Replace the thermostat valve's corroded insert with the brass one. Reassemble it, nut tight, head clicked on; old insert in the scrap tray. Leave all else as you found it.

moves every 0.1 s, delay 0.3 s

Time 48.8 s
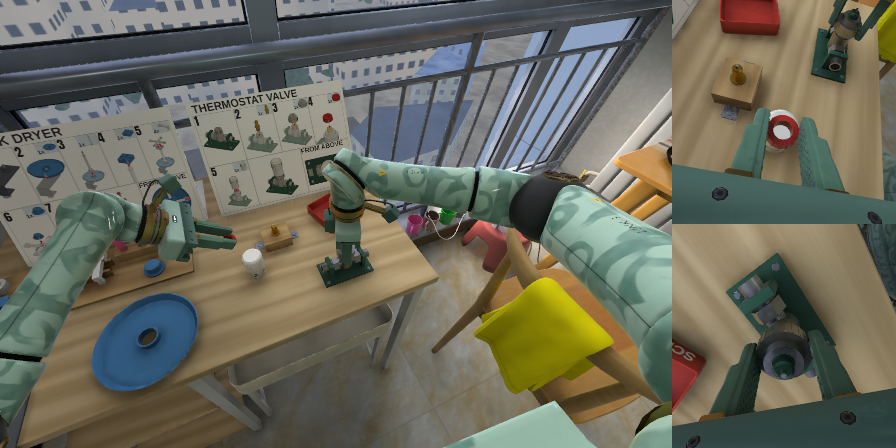C547 R507632351500600500523500403041e572564322 L449615348570564532542500409025e404589258

R501499500500441499500
R501499500500442499500
R501499500500442498500
R501499500500443498500
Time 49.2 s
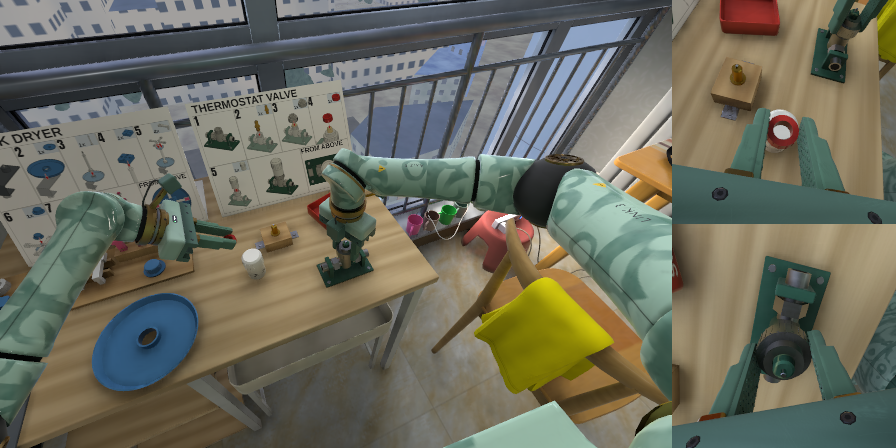C547 R507632351499600500587501451041e572559324 L449615348570564532542500409025e404589259

R501499500500442498500
R501499500500442498500
R501499500500442499500
R500499500501442499500
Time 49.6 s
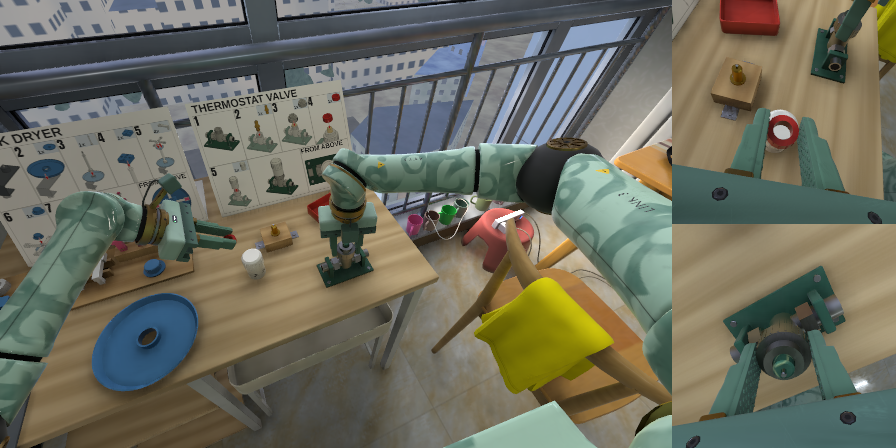C547 R507632351499600500595501532041e571555325 L449615348570564532542500409025e404589259

R500499500501442499500
R500499500501441499500
R500499500501442499500
R500499500501442499500
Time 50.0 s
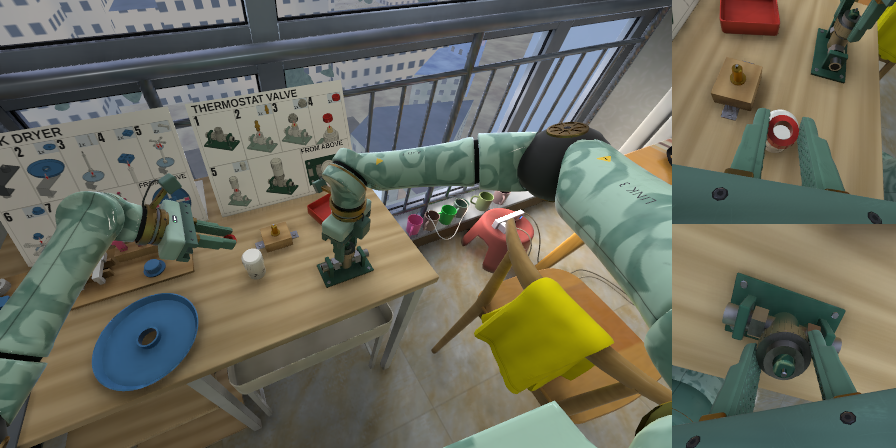C547 R507632351500600500540501592041e570550326 L449615348570564532542500409025e404589259

R500499500501441499500
R500499500500441499500
R500499500500442500500
R500499500500442500500
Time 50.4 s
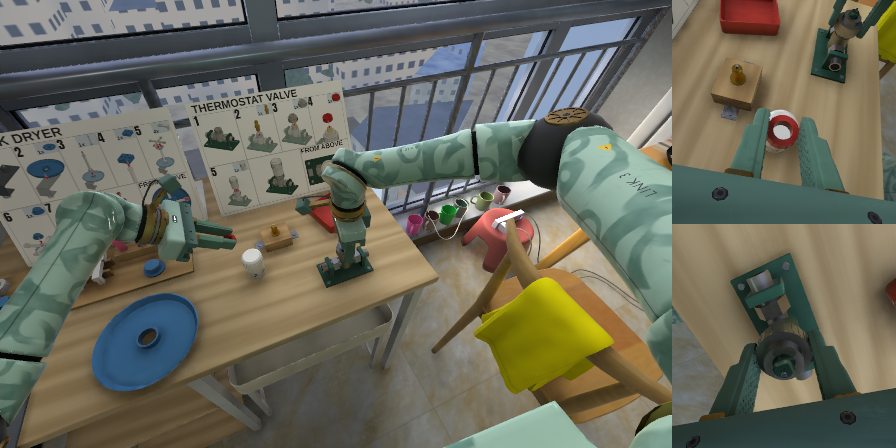C547 R507632351500600500458500591041e568546327 L449615348570564532542500409025e404589258

R501499500500442499500
R501499500500443499500
R501499500500443499500
R501499500500449499500
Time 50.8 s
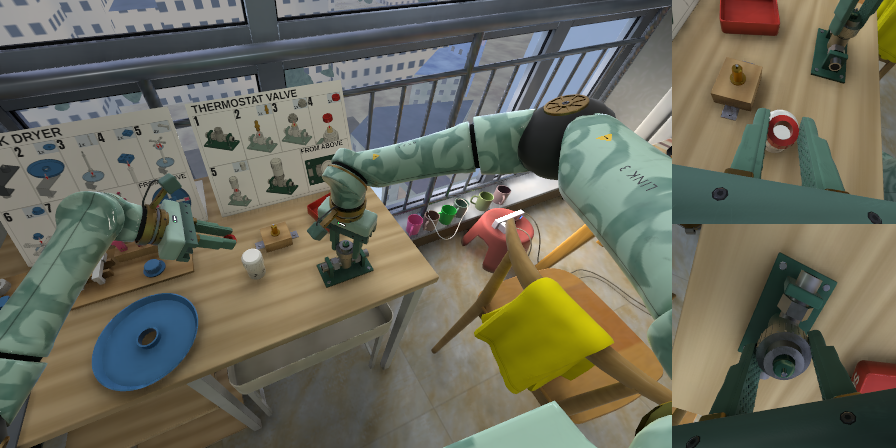C547 R507632351499600500405499530041e567543327 L449615348570564532542500409025e404589258

R501499500500458499500
R501499500500476499500
R501499500501491499500
hold
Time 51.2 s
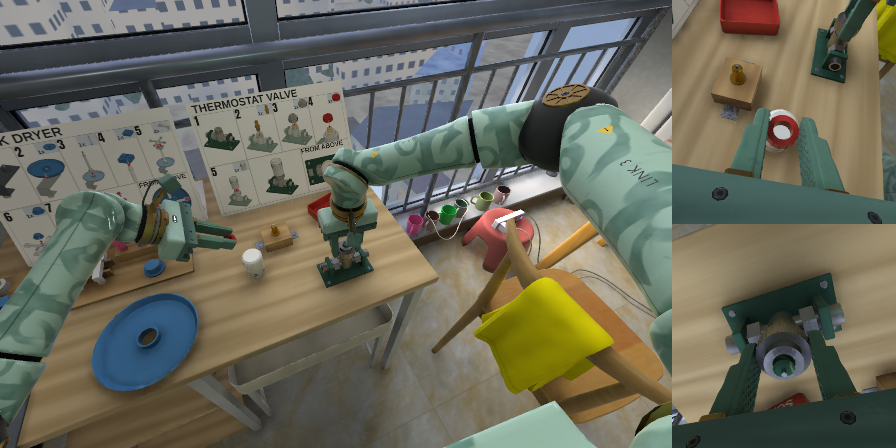C547 R507632351499600500411499455041e566541328 L449615348570564532542500409025e404589259

hold
R501499500500500499513
hold
hold
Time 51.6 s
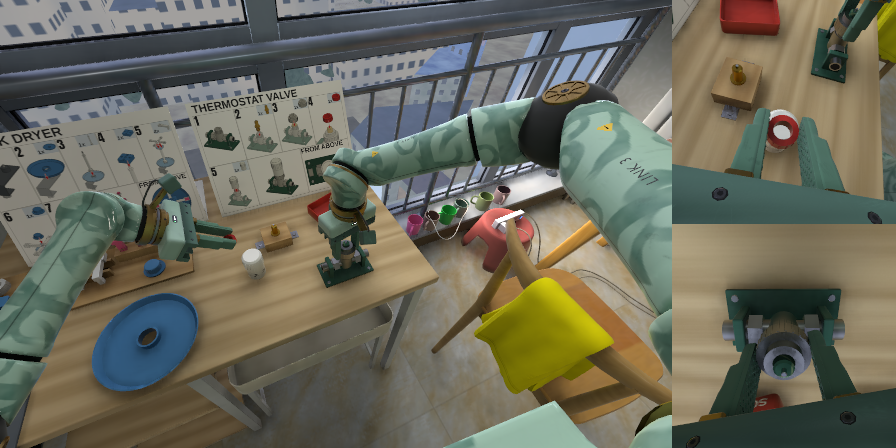C547 R507632351499600500418499442041e566541328 L449615348570564532542500409025e404589258

hold
R500500499501504499500
R500500499501523500500
R500499499500544501500
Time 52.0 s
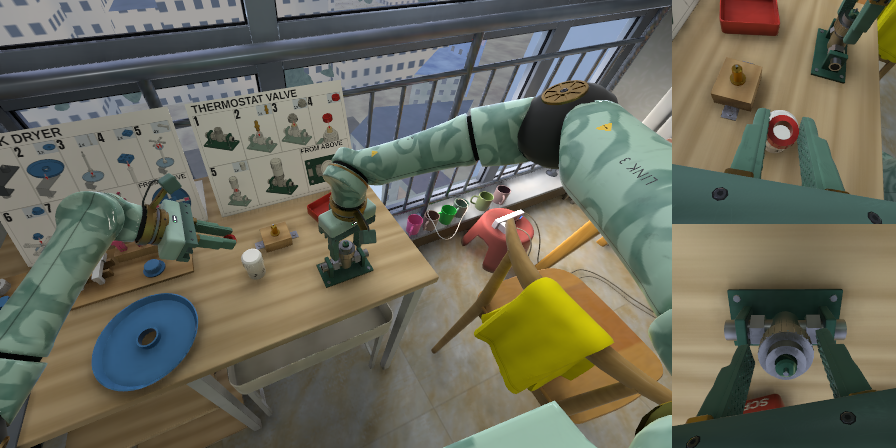C547 R507632351499600499418499442054e566541328 L449615348570564532542500409025e404589258

R501499500500556501500
R501500500500557500500
R500500500500557500500
R500500499500557501500
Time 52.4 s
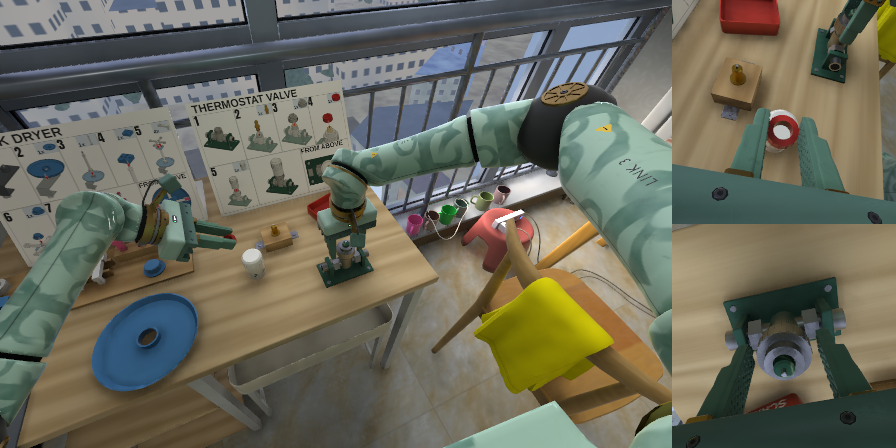C547 R507631351499600500402499481054e567542327 L449615348570564532542500409025e404589259

R500500499501557501500
R500500499501558501500
R500499500500557501500
R500499500500556501500
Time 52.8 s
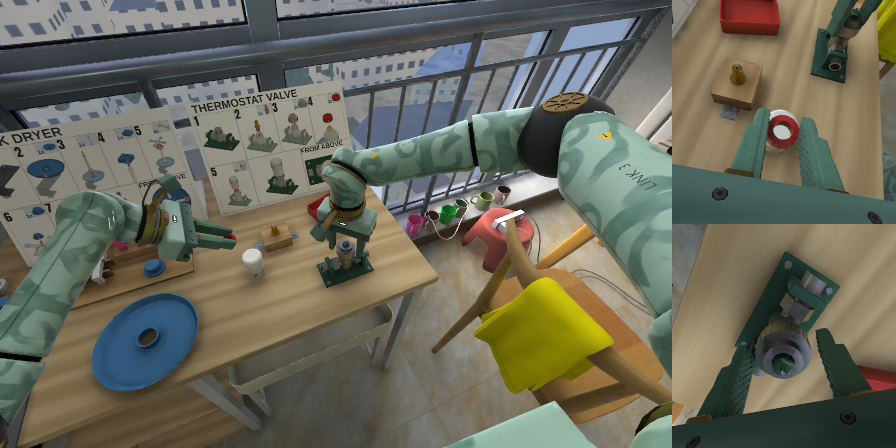C547 R507632351500600500419500559054e568545327 L449615348570564532542500409025e404589258

R500499499500558500500
R500500499501557500500
R500500499501557500500
R500500500501557501500
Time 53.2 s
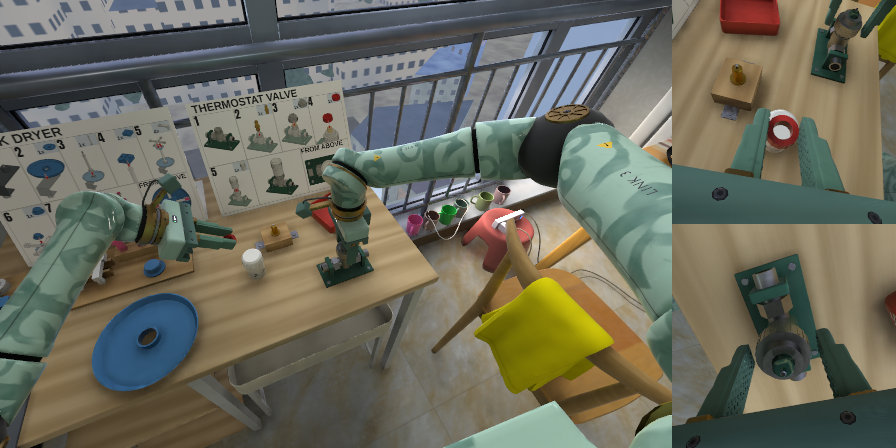C547 R507632351500600500488500599054e569548327 L449615348570564532542500409025e404589258

R501500500500557501500
R501499500500557501500
R500499499500558500500
R499500499501558500500
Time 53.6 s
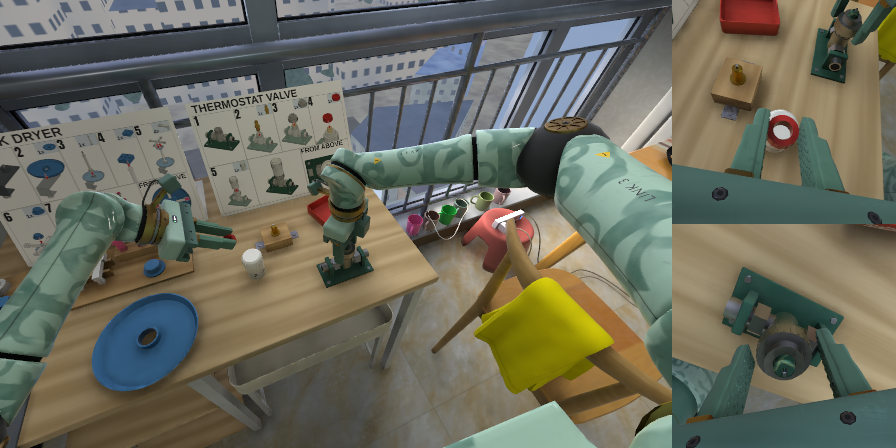C547 R507632351500600500564500577054e570552326 L449615348570564532542500409025e404589259

R499500499501558500500e502515496
R500500499500557501500
R501500499500556501500
R500500499501558500500
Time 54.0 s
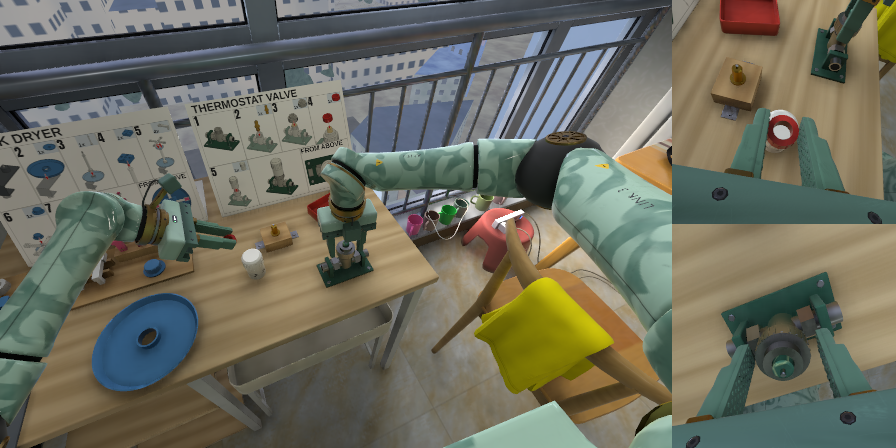C547 R507632351500600500600500504054e571557325 L449615348570564532542500409025e404589259

R499499500501557500500
R499499499500557501500
R500500499500558501500
R501500499500558500500
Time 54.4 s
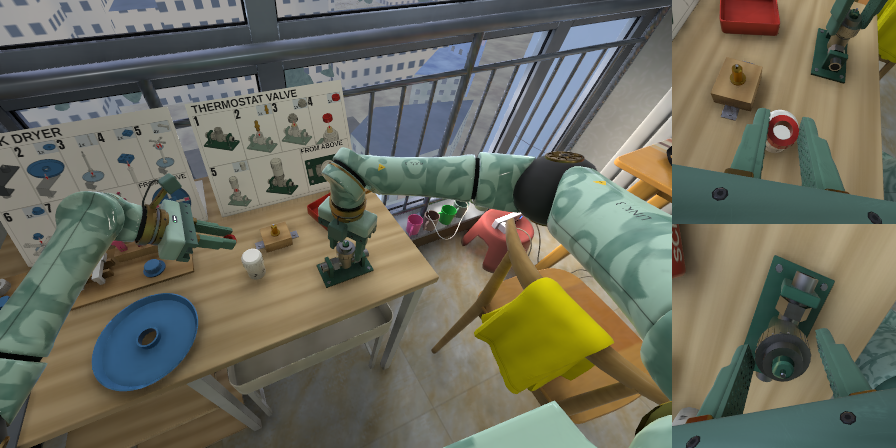C547 R507632351500600500571500430054e572562323 L449615348570564532542500409025e404589258

R500500500500556500500
R500499500500555501500
R500499499501545501500
R500500499500534500460
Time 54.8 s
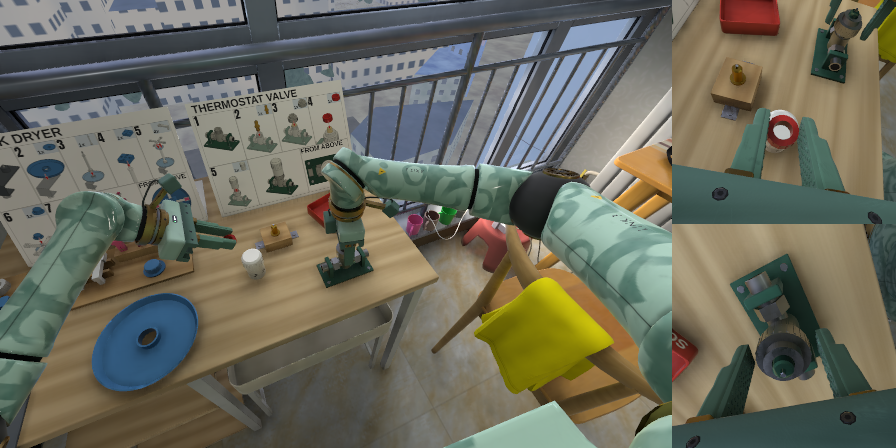C547 R507632351500600499496499400054e572567321 L449615348570564532542500409025e404589258

R500500499500518500460
R500499500500505500460
R500499499500488500490
R500499499500473500490
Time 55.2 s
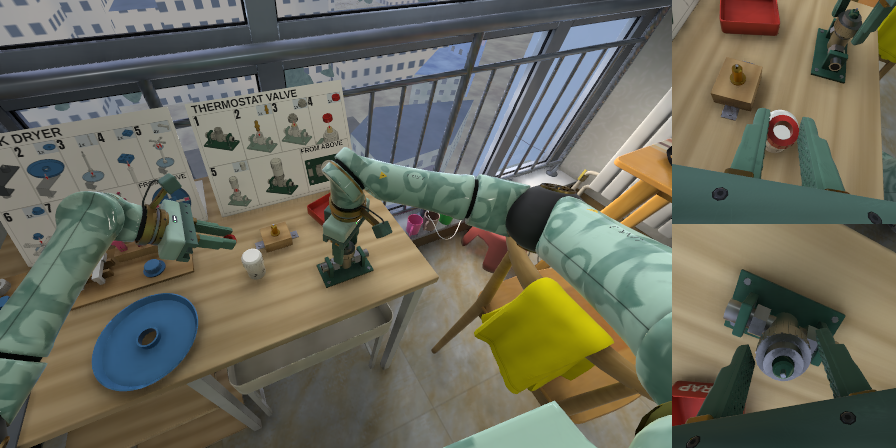C547 R507632351500600500441500419041e572571320 L449615348570564532542500409025e403589259

R500499499500459500490
R500499500500451499500
R500499500500447499500
R500499500500446499500
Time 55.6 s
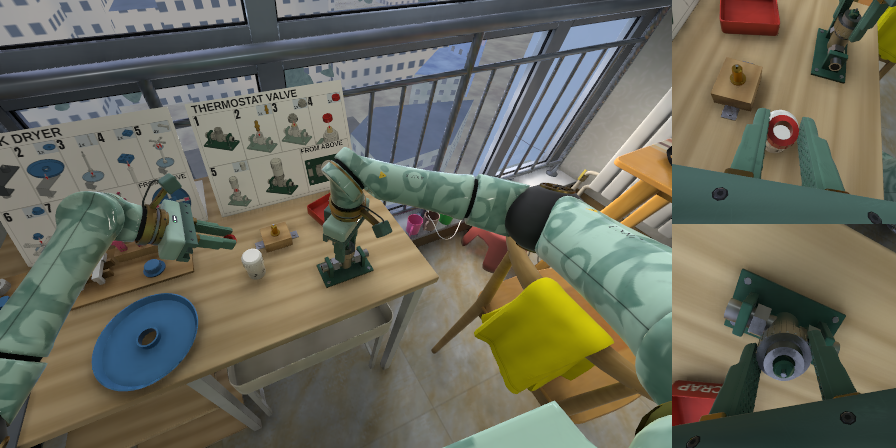C547 R507632351500600500462500408041e572569321 L449615348570564532542500409025e404589258

R500499500500445499500
R500499500500446499500
R500499500500446500500
R500499500500446500500
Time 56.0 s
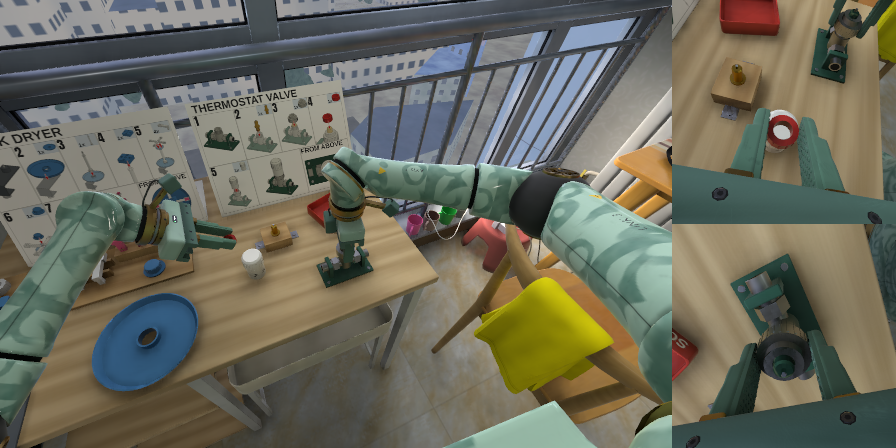C547 R507632351500600500536500407041e572563323 L449615348570564532542500409025e404589259

R501499500500446499500
R501499500500446499500
R501499500500446499500
R501499500500445499500
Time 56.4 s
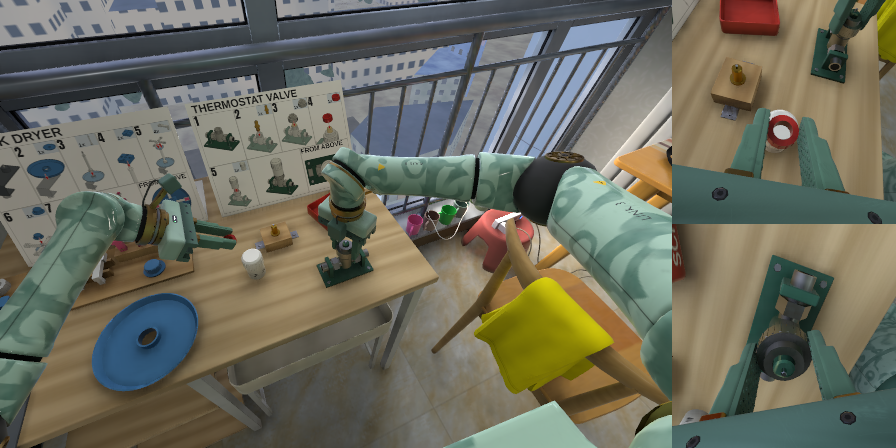C547 R507632351500600500591500459041e572559324 L449615348570564532542500409025e404589259

R501499500500445499500
R501499500500446499500
R501499500501446498500
R501499500501446498500
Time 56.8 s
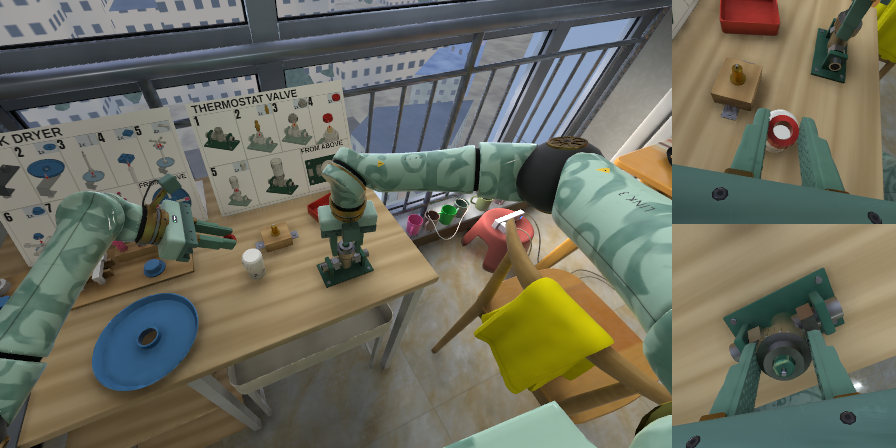C547 R507632351499600500594501535041e571554325 L449615348570564532542500409025e404589259

R501499500501445499500
R501499500500446499500
R501498500500446499500
R501498500501446499500
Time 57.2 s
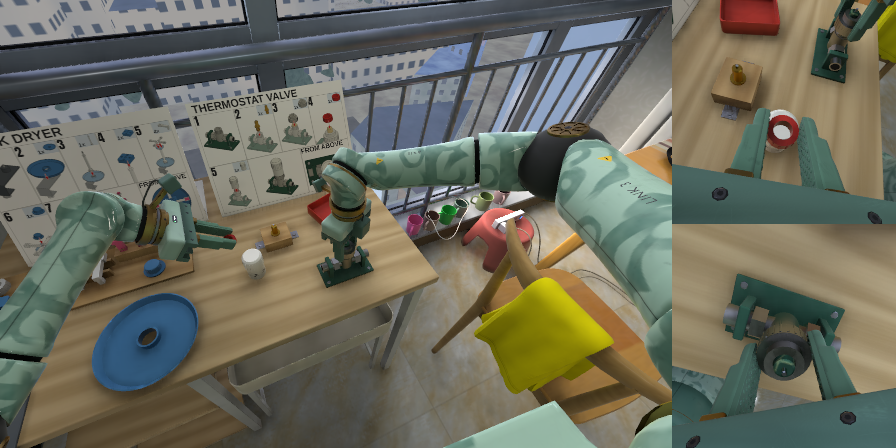C547 R507631351499600500542500591041e570550326 L449615348570564532542500409025e404589258

R500497500501447499500
R500497500500447499500
R500496500500452499500
R500497500500460499500
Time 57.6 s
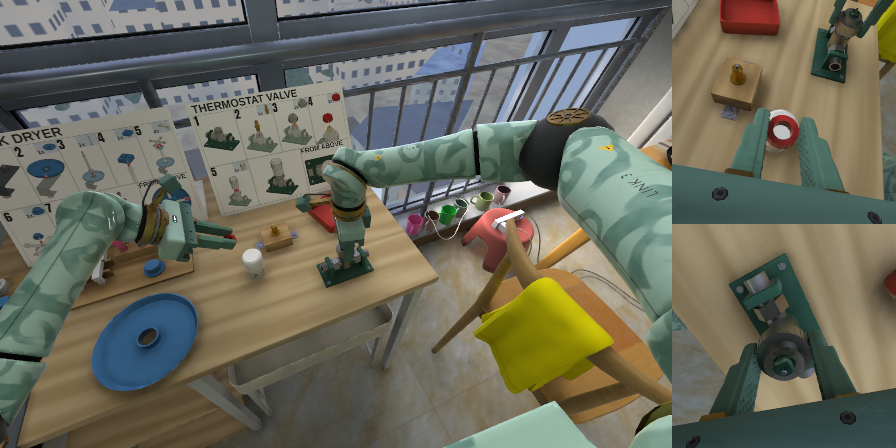C547 R507631351500600500466500594041e569547327 L449615348570564532542500409025e404589258

R500498499500477500500
hold
hold
R500499500500500500500
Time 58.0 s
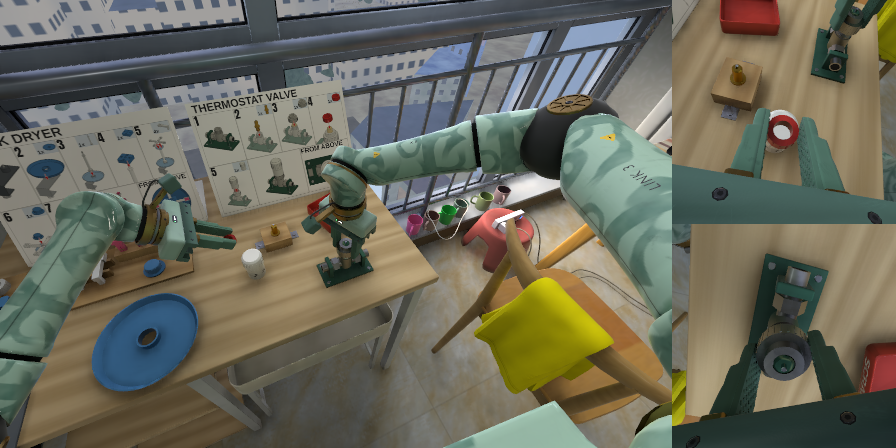C547 R507630351500600501417500556041e568544327 L449615348570564532542500409025e404589258

hold
hold
hold
hold
R500499499
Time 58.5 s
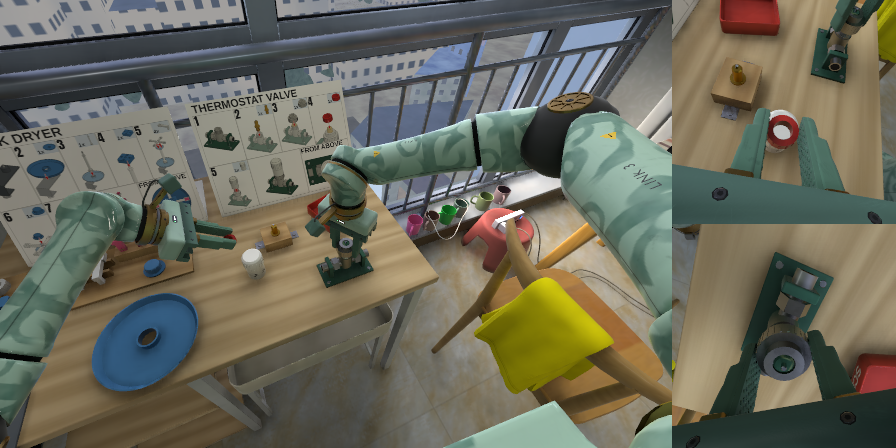C547 R507630351500600500416499554041e568544327 L449615348570564532542500409025e404589258

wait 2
R501490499
R501480499
R500472499500501500500
R498470499500503500500
R490474499499508500500
R481484499499513500500
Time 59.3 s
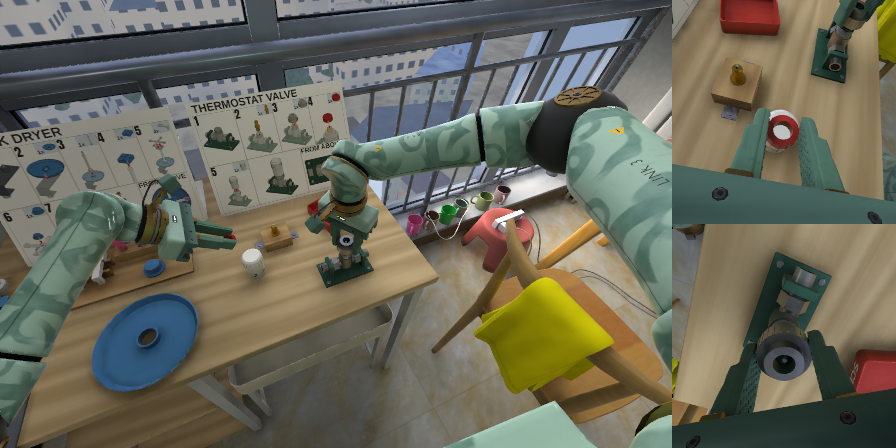C547 R507625351500600501416499554041e570540327 L449615348570564532542500409025e404589258

R471500499500517500500
R467514498501519500500
R466523498501520500500
R468527498501520500500
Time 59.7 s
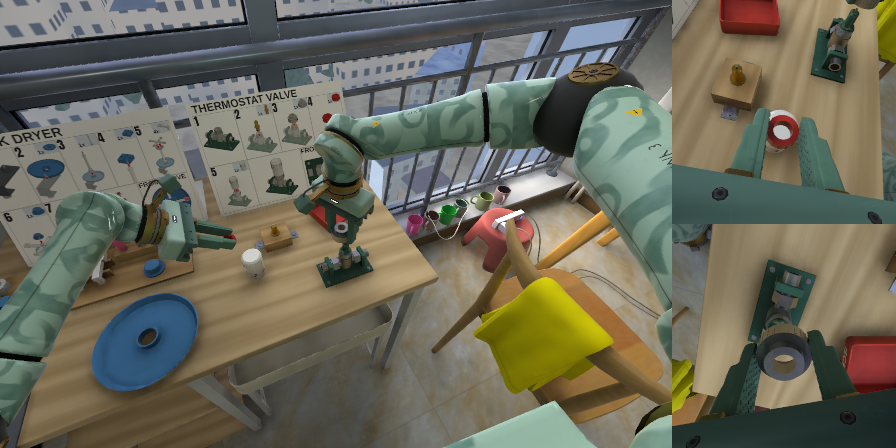C547 R501616351500600500424500565041e564537328 L449615348570564532542500409025e403589259

R471529499501520501500
R473532499501520501500
R477534499501520501500
R480536499501520501500
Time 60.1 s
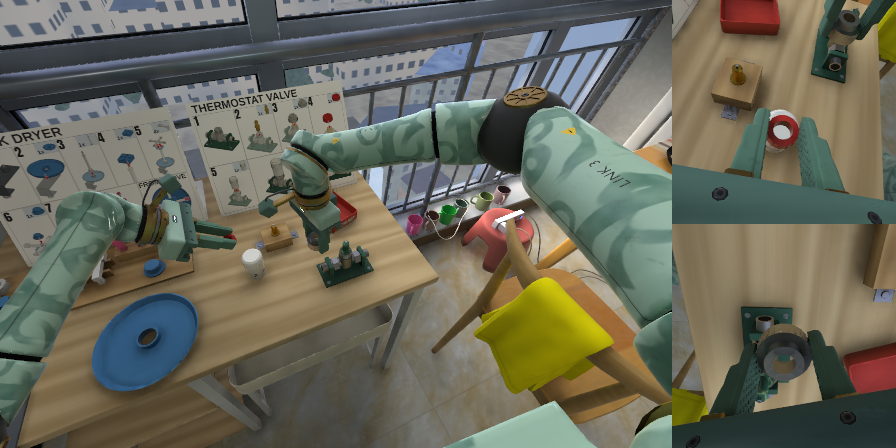C547 R488626350501600500445501584041e550546327 L449615348570564532542500409025e404589258

R486532499501516501500
R492528499501512501500
R498521500501507500500
R500514500
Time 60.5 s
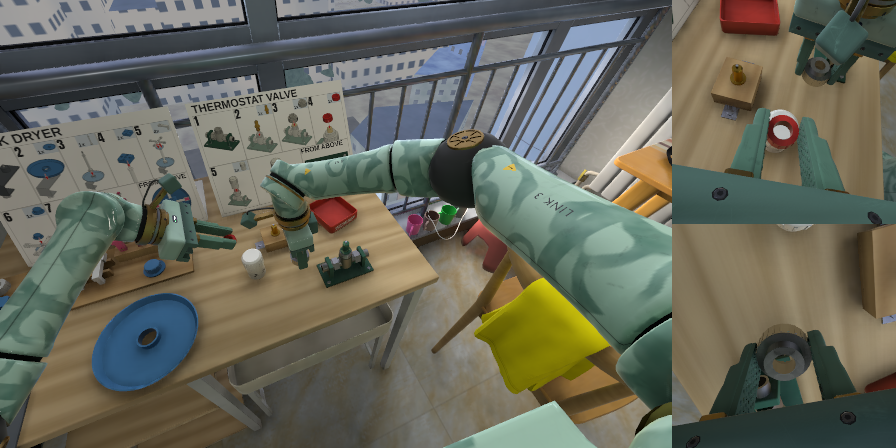C547 R479641350500600500471501596041e538557323 L449615348570564532542500409025e404589258

R501507500
R500502500
hold
hold
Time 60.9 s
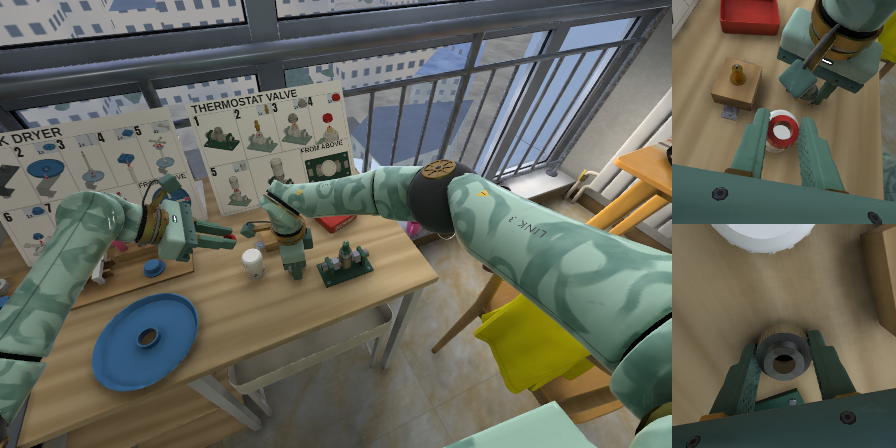C547 R477649350500600500480500598041e536562321 L449615348570564532542500409025e404589258

R500500500500500500515
R500500500500500500521
hold
R500498499
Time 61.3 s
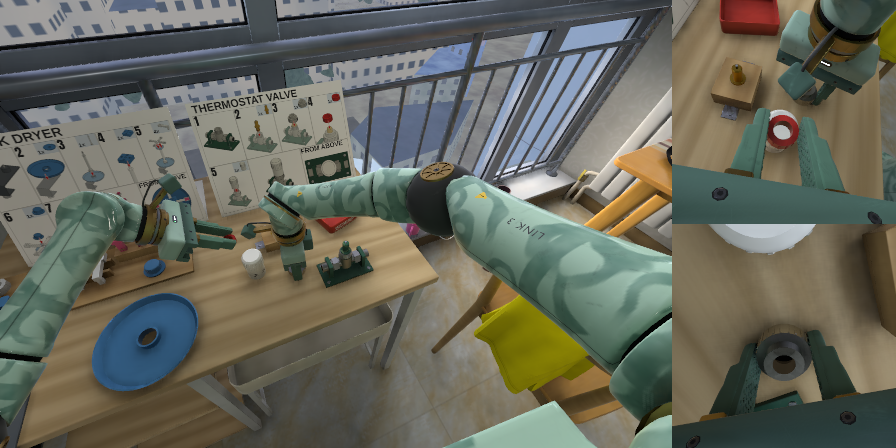C547 R477649350500600500479500598043e536562321 L449615348570564532542500409025e404589259

R500488499500500501500
R500477500501502502495
R500465501502506507500
R500459500502510512495
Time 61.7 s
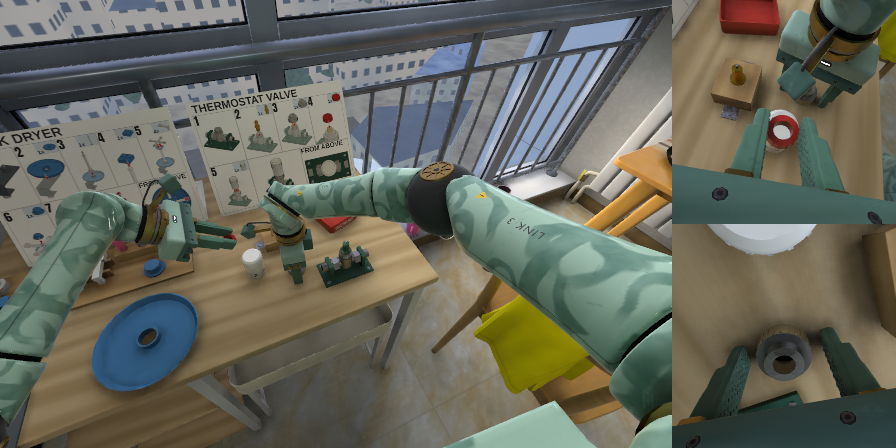C547 R477647350500600500479500598062e536561321 L449615348570564532542500409025e404589258

R503455500502512515500
R505454500503513516495
R508455500503513516500
R512456500502513516495
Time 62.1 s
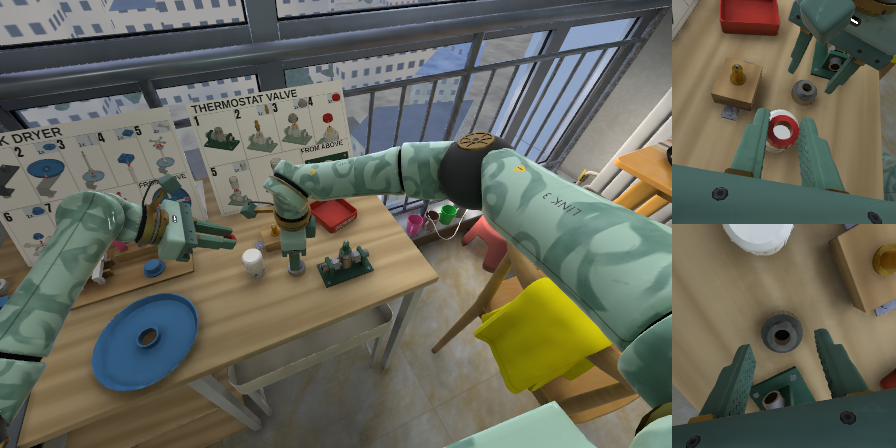C547 R478631350486599504492495600052e550552326 L449615348570564532542500409025e404589258

R518458500502513516500
R522461501502512516495
R529468501503512516500
R534477501503513516500
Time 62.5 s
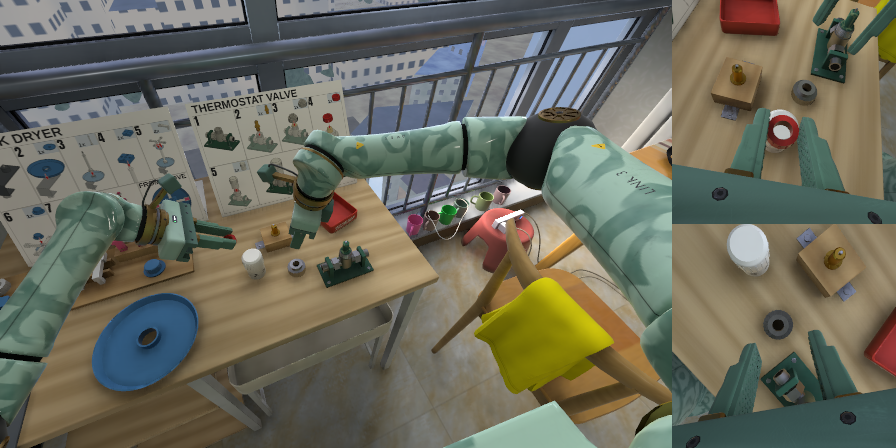C547 R482613350466593513513491599042e570547327 L449615348570564532542500409025e404589258

R537493501503513516500
R536509502502513516500
R528526502502513516500
R520535502503513516500
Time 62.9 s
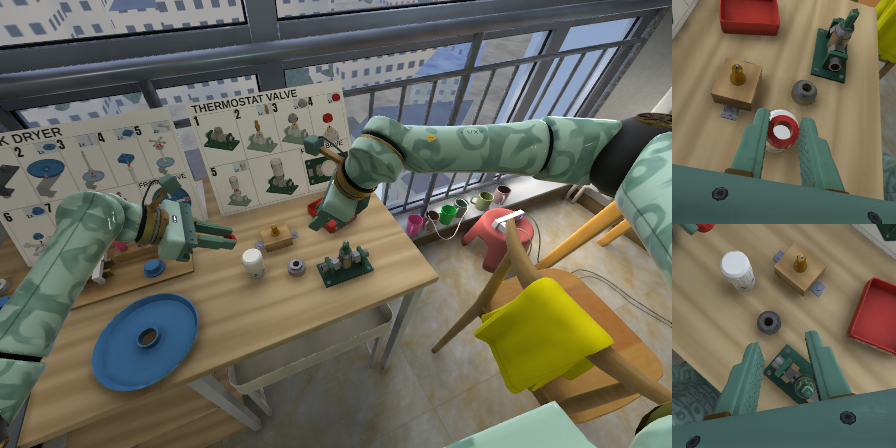C547 R495603351449582525533491594037e593549319 L449615348570564532542500409025e404589259

R511540502503513516500 L500500500
R505538501503511514500
R502534500502507509500
R501527500
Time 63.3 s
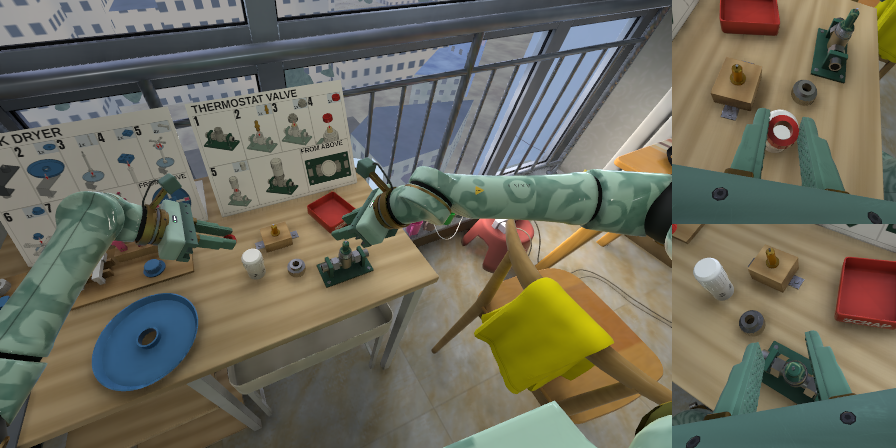C547 R504616352438569539551497586037e605561309 L449615348570564532542500409025e403589259

R500515500
R500506499
hold
hold
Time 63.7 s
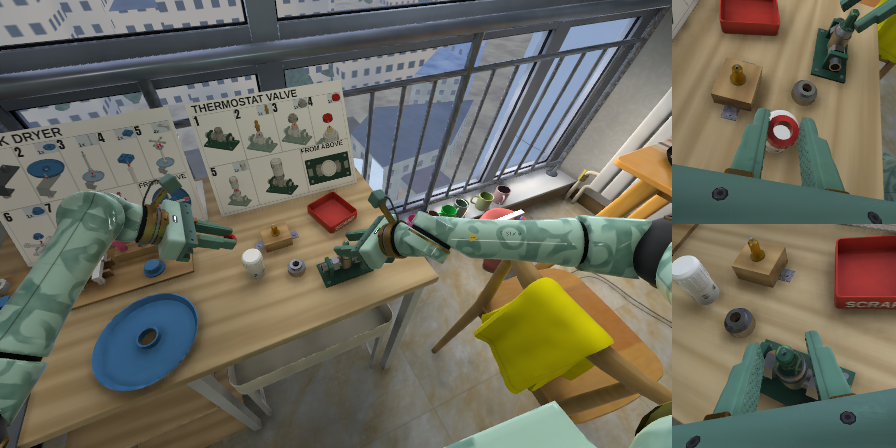C547 R505627352436563543556500583037e605570304 L449615348570564532542500409025e404589259

R500499500500500500463
hold
hold
hold
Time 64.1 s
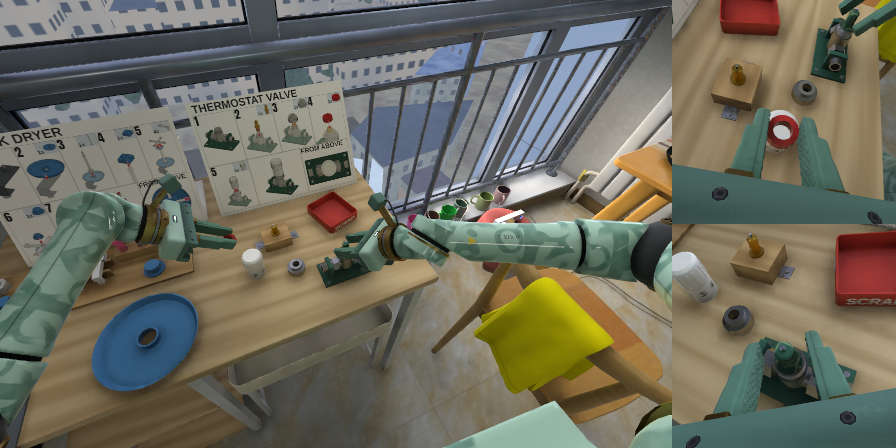C547 R505627352436563544556500583032e605571304 L449615348570564532542500409025e404589259

R500498500
R500491500
R501482500
R501477499
R500477499
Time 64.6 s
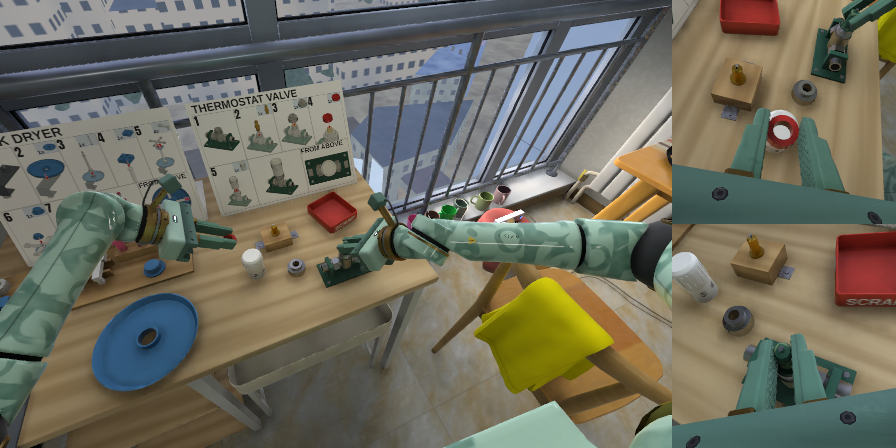C547 R505627352436563543556500583014e605570304 L449615348570564532542500409025e404589259

R500485499
hold
hold
hold
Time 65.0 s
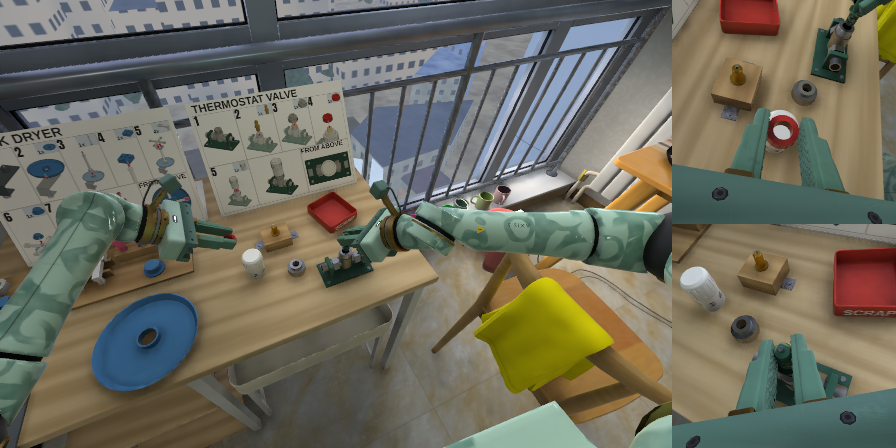C547 R505618352436563544556500583014e607566305 L449615348570564532542500409025e404589259

R498500511498502497500
R497501525495503494500e482490518
R495503540492505490500e471485527
R494505550490506487500e460484531
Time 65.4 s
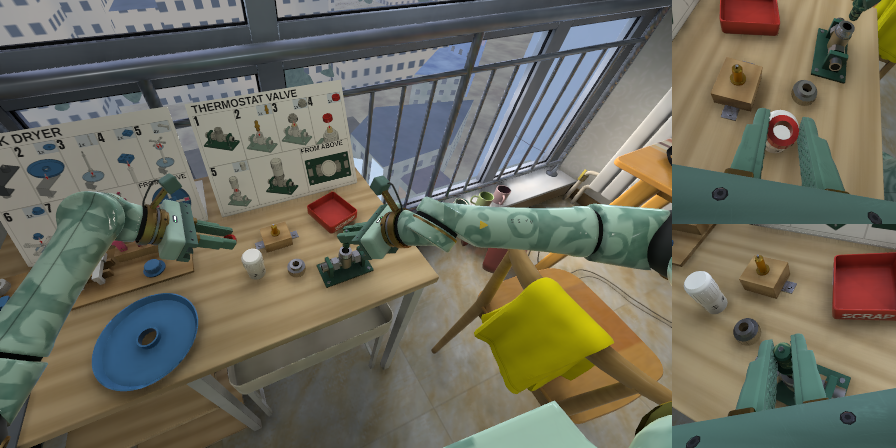C547 R505618354437564544557500582014e606566306 L449615348570564532542500409025e403589259

R494507555489507486500e451485531
R494509555489508486500
R495511551490508486500
R495513547490507487500
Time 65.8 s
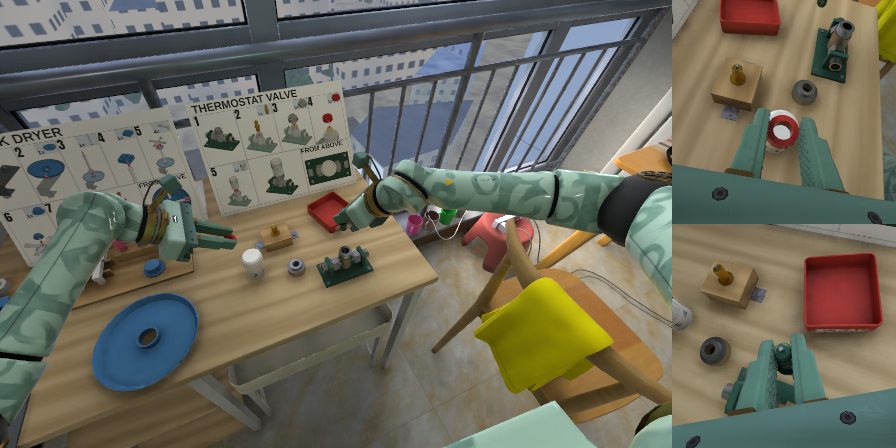C547 R502621373452579538563502578014e590560318 L449615348570564532542500409025e404589259

R497515536492506489500
R498516522495504492500
R500511510498503495500
R501505503
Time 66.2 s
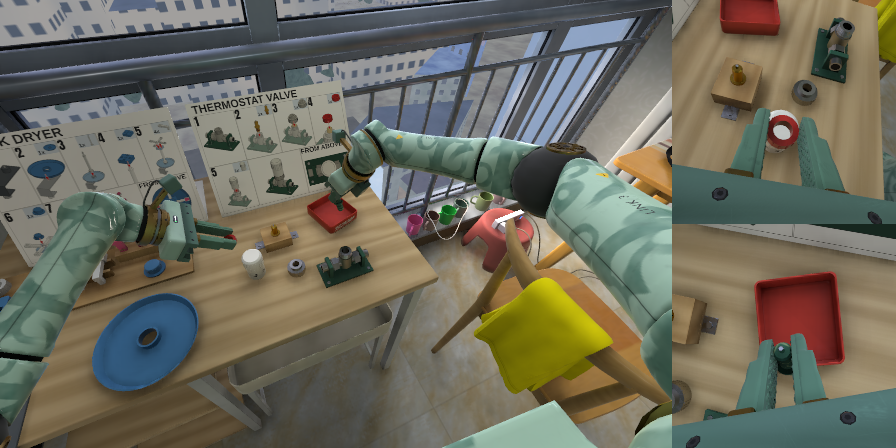C547 R500627392470591528570501571014e565558325 L449615348570564532542500409025e404589258

hold
hold
hold
hold
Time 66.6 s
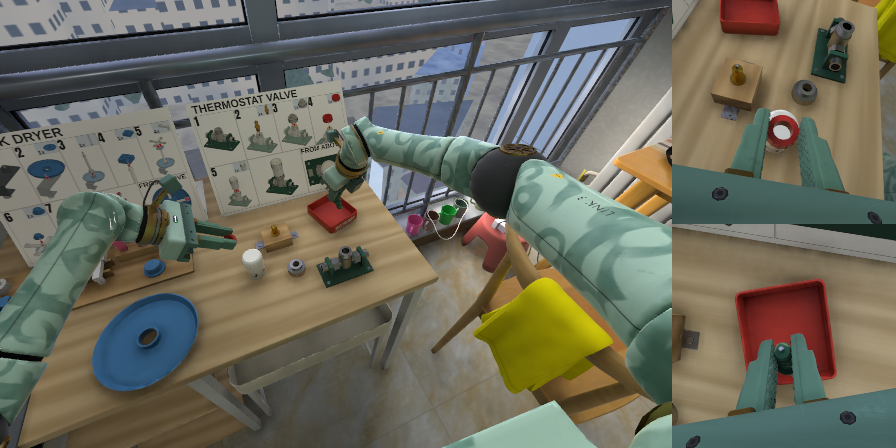C547 R500630395474593527572500569014e557559325 L449615348570564532542500409025e404589259

R499507499
R499515499
R499520499
R499520499
R499516499
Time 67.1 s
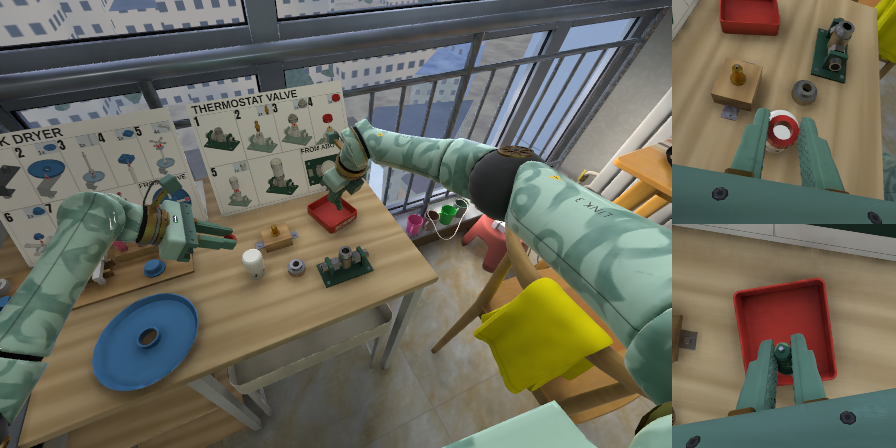C547 R500633395474593527572500569014e556560325 L449615348570564532542500409025e404589259

R500510499
R501505500
hold
hold
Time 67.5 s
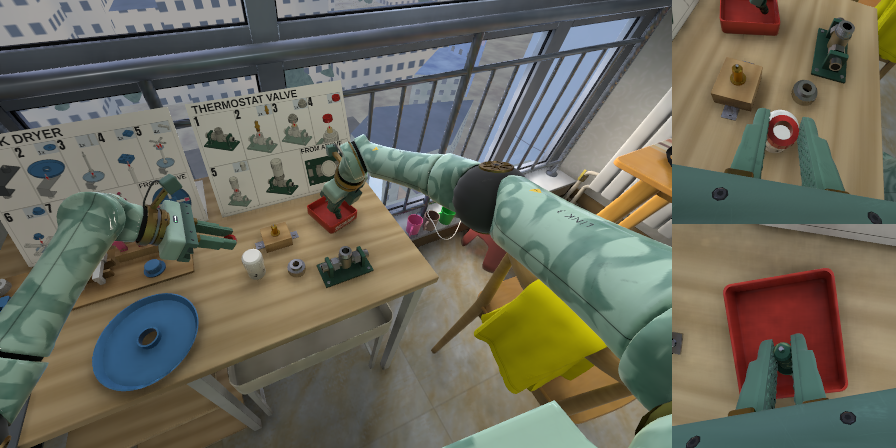C547 R500640395474593527572500569014e552564323 L449615348570564532542500409025e404589259

hold
R500499500500500500516
hold
R500500499
hold
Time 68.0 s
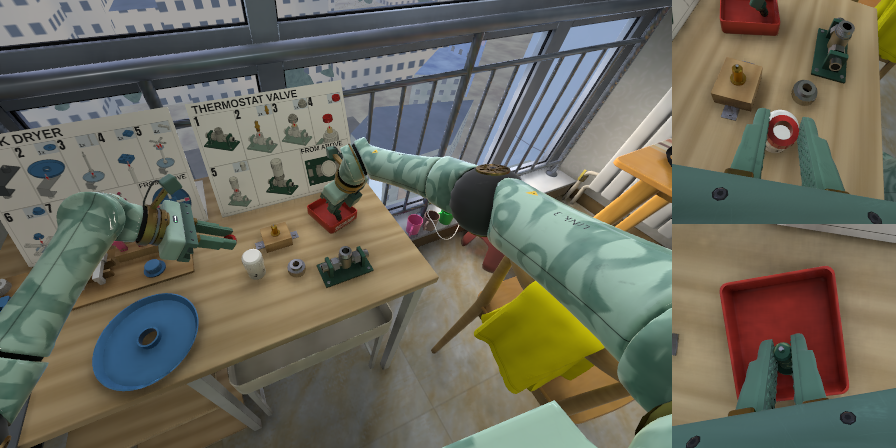C547 R500641395474593527572500569016e551565323 L449615348570564532542500409025e404589259

R500500500500500500506
R500499500
hold
hold
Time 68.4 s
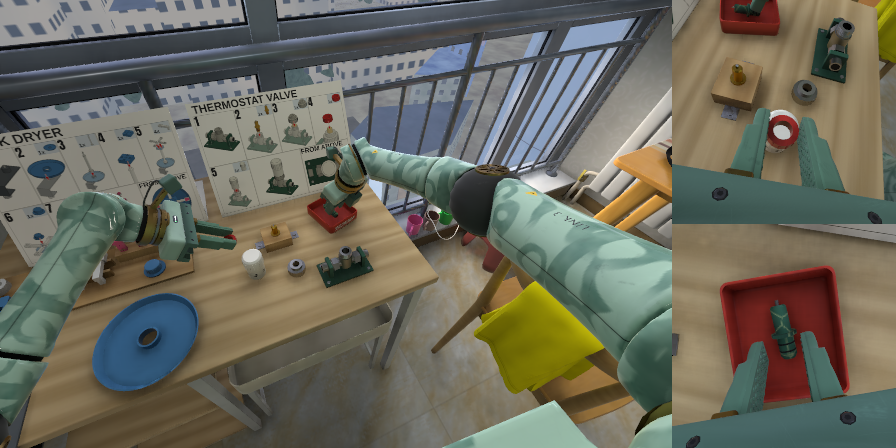C547 R500641395474593527572500569036e551565323 L449615348570564532542500409025e404589259

R500494499500499500500
R500485499500499501500
R493478496503497503504
R481474489506494507500
